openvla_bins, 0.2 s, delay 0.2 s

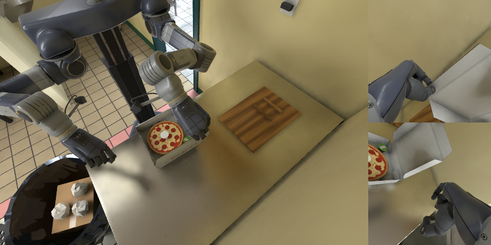R -283 126 573, -4 70 71, 94 27 -21, 29, tips 16 17 107, 16 77 108, 7 44 74, -10 40 66, -21 39 59. L 41 45 525, 32 49 81, -52 -63 58, 0, tips 15 -39 124, 17 -49 125, 6 -44 65, -10 -41 58, -21 -40 53. Base. Camera 1666, -6 -50 -86

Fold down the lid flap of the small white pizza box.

128 128 128 128 128 128 77 128 128 128 128 128 128 128 128 128 128 128 128 128 128 128 127 127 129 103 142 122 1 128 128 128 128 128 128 128 127 128 127 127 127 128 128 128 128 128 128
